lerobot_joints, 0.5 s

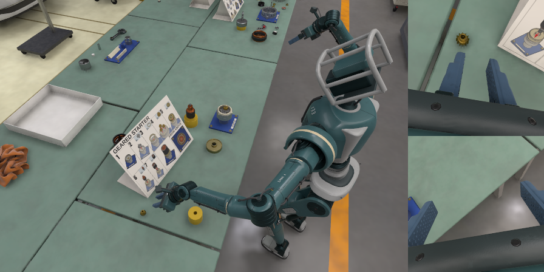R joints 80 73 -30 119 -102 108 43, 421 -384 424, 66 -10 -74, -16 -99 -1, 110. L joints 37 93 -60 86 -115 28 42, 460 658 101, 62 31 -72, 46 -89 1, 30. Torso joints 386. Base. Camera -52 955 1171, 42 -50 -75, -77 -64 0
{"right_j1.pos": 80.1, "right_j2.pos": 73.1, "right_j3.pos": -29.7, "right_j4.pos": 118.6, "right_j5.pos": -102.1, "right_j6.pos": 108.2, "right_j7.pos": 42.9, "right_grip.pos": 100, "left_j1.pos": 36.6, "left_j2.pos": 93.0, "left_j3.pos": -59.6, "left_j4.pos": 86.1, "left_j5.pos": -115.2, "left_j6.pos": 28.5, "left_j7.pos": 42.0, "left_grip.pos": 27, "t1.pos": 386.0, "forward.pos": 0.0, "left.pos": 0.0, "turn_left.pos": 0.0}

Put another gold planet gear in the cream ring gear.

{"right_j1.pos": 80.1, "right_j2.pos": 73.1, "right_j3.pos": -29.7, "right_j4.pos": 118.6, "right_j5.pos": -102.1, "right_j6.pos": 108.3, "right_j7.pos": 42.9, "right_grip.pos": 100, "left_j1.pos": 36.7, "left_j2.pos": 84.2, "left_j3.pos": -59.0, "left_j4.pos": 72.1, "left_j5.pos": -112.7, "left_j6.pos": 26.8, "left_j7.pos": 35.4, "left_grip.pos": 27, "t1.pos": 386.0, "forward.pos": 0.0, "left.pos": -0.1, "turn_left.pos": 0.0}
